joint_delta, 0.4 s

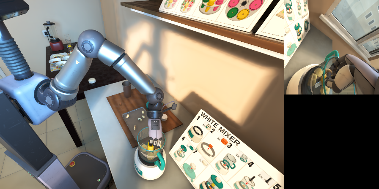R joints 159 27 -65 104 140 49 -64, 140 -579 195, 0 0 -100, -91 -41 0, 2, tips 15 27 90, 16 45 92, 6 37 56, -8 35 51. Torso joints 755. Base. Camera -191 -677 726, 70 35 -62, 44 -90 -1

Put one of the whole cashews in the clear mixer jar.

R534470491493504542472504t500497500i500503500m500501500r500500500 B500500500
